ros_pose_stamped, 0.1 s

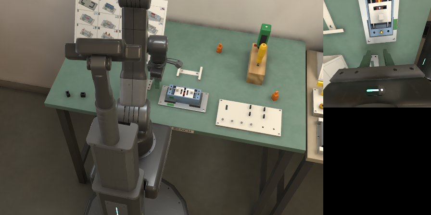R 367 -29 68, 0 -1 -100, -100 1 0, 36. Base. Camera -759 -253 1432, 59 11 -80, 20 -98 2
pose: {position: {x: 0.3675, y: -0.0292, z: 0.0676}, orientation: {x: 0.704, y: -0.710, z: 0.002, w: 0.002}}
gripper: {position: 0.0357}
base: {forward: 0.0000, left: 0.0000, turn_left: 0.000}

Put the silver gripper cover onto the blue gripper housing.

pose: {position: {x: 0.3826, y: 0.0277, z: 0.0502}, orientation: {x: 0.704, y: -0.710, z: 0.002, w: 0.002}}
gripper: {position: 0.0737}
base: {forward: -0.0003, left: 0.0001, turn_left: 0.000}
